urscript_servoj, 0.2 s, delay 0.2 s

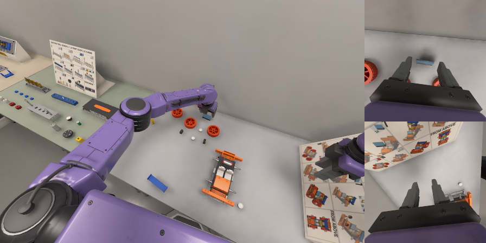R joints 93 86 94 120 54 118 101, 410 -371 1062, 0 0 -100, -96 29 0, 34. L joints 82 7 79 48 -80 -69 -128, 690 44 909, 33 -8 -94, -23 -97 0, 66. Torso joints 814. Base. Camera 122 22 1523, 59 19 -79, 30 -95 0
servoj([1.6318, 1.5055, 1.6336, 2.0999, 0.9362, 2.0644, 1.7687]) # right
rq_move(163) # right
servoj([1.4361, 0.1230, 1.3793, 0.8373, -1.3906, -1.2060, -2.2424]) # left
rq_move(76) # left
set_torso([0.814])
set_base([0.000, 0.000, 0.0000])

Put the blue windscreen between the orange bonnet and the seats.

servoj([1.6319, 1.5064, 1.6337, 2.1009, 0.9364, 2.0643, 1.7688]) # right
servoj([1.3706, 0.0684, 1.3470, 0.7309, -1.4104, -1.1203, -2.3050]) # left
set_base([0.000, 0.000, -0.0004])
